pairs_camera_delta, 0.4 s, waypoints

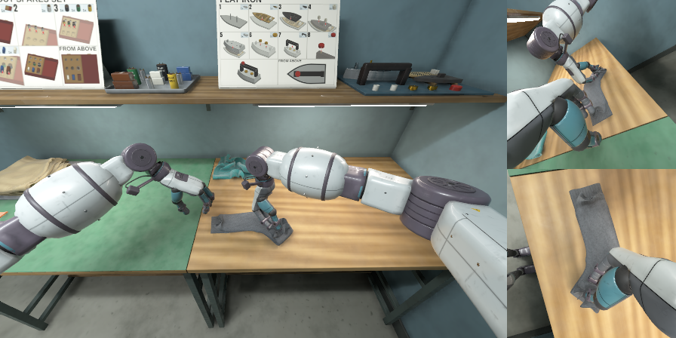R 83 210 693, 56 83 -7, -44 37 82, 0, tips 23 51 152, 31 70 154, 6 66 152. L -207 143 679, 3 79 61, -99 12 -10, 44, tips 21 -26 153, 30 -91 155, 6 -90 155. Base. Head 0 37. Camera 1403, 0 -80 -60

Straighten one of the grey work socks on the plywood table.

R: position x=+0 y=+0 z=-3 thumb thumb_x=-1 thumb_y=+4 thumb_z=-2 index index_x=-1 index_y=-4 index_z=-2 middle middle_x=+0 middle_y=+5 middle_z=+1 | L: position x=+0 y=+1 z=+0 rotation rx=-0.1 ry=-0.2 rz=-0.3 grip=+1 thumb thumb_x=+0 thumb_y=+0 thumb_z=+0 index index_x=+0 index_y=+0 index_z=+0 middle middle_x=+0 middle_y=+0 middle_z=+0
